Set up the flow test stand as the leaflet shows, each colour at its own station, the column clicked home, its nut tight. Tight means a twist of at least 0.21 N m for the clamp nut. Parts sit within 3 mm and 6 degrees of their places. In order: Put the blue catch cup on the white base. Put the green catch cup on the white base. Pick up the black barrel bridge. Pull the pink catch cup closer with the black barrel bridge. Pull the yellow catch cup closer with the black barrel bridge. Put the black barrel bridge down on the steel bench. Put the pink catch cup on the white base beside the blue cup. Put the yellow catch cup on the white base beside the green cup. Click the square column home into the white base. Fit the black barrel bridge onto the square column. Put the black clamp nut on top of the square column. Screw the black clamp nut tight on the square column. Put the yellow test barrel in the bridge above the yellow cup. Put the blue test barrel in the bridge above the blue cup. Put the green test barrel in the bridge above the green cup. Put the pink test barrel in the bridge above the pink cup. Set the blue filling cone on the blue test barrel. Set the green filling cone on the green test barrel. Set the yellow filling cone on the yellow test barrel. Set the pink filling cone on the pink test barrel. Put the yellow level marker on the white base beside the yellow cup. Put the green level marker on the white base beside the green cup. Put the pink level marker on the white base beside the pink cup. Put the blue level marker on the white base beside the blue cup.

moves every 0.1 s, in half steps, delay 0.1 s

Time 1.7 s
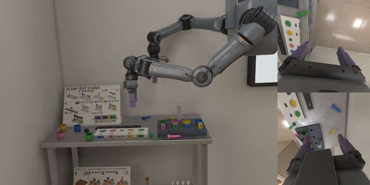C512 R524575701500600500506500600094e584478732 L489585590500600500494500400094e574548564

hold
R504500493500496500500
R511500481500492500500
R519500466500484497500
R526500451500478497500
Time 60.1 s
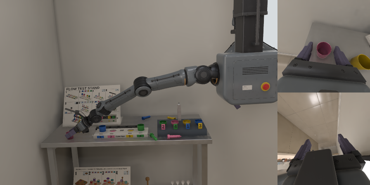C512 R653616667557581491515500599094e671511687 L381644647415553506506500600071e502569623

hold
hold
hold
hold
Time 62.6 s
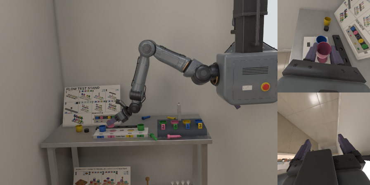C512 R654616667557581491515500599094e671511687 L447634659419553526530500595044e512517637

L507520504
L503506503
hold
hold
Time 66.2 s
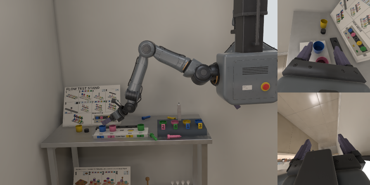C512 R653616667557581491515500599094e671511687 L434631664422553533539500592072e511519639

L395504531500514500500
L396506532500514500500
L396508532500514500500
L400510531500512500500
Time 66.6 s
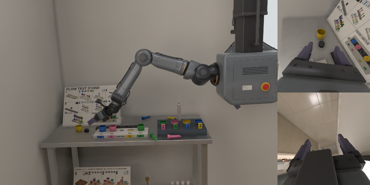C512 R653616667557581491515500599094e671511687 L410632671426553541549500587072e505532635

L410510528500512500500
L431506520500510500500
L455504509
L479502503
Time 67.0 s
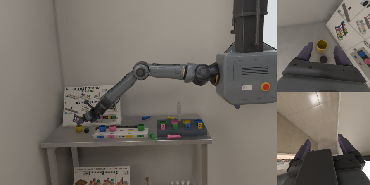C512 R653616667557581491515500599094e671511687 L395633675429553546555500584072e501548629

hold
hold
hold
L496510505500502500500
L491520508
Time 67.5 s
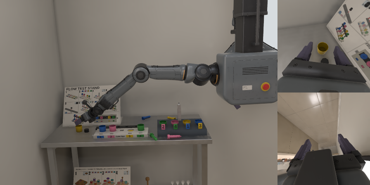C512 R653616667557581491515500599094e671511687 L394634676429553547555500583072e501551628

L485530511
L481532513
L479532509
L484528507
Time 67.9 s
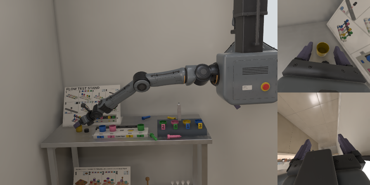C512 R653616667557581491515500599094e671511687 L390640678430553547555500583072e502567622

L490522505
L495514506
L496506505
L499502502
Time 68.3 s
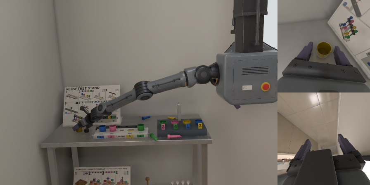C512 R653616667557581491515500599094e671511687 L389644679430553547555500583072e503575624

hold
L500500500500500500466
hold
hold
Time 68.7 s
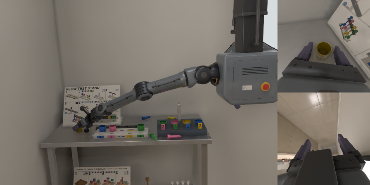C512 R653616667557581491515500599094e671511687 L388644679430553547555500583068e503575624

hold
hold
hold
hold
L500500500500500500493
L500500500500500500504
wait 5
L501494498
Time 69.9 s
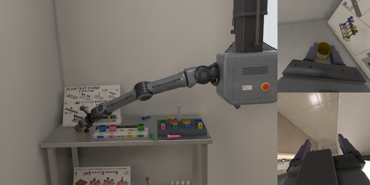C512 R653616667557581491515500599094e671511687 L388644679430553547555500583043e503575624

L503486497
L505472494
L511464496499504502500
L530466499499510502500
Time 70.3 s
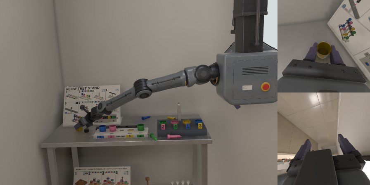C512 R653616667557581491515500599094e671511687 L389640678429553547556500583043e501564623

Re502500501 L548472496501516498500e499404544
L564476489500520497500
L581474479501528498500
L597476475500534500500
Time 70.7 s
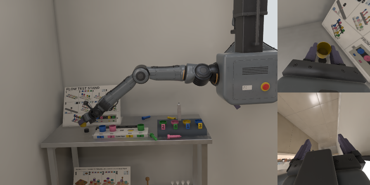C512 R653616667557581491516500599094e671511687 L401633677436553556566501575043e502545632

L606476475500536500500
L609476477501538498500
L609482477501540498500
L609488477500540500500
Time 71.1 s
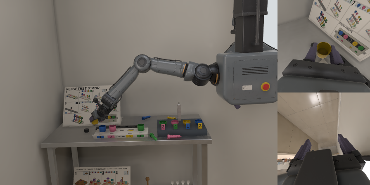C512 R653616667557581491515500599094e671511687 L424628672453554570583500555043e504535636

L610494478502538501500
L610498478503538500500e498492475
L612502477501540498500e498486459
L613506475500540500500e498488456
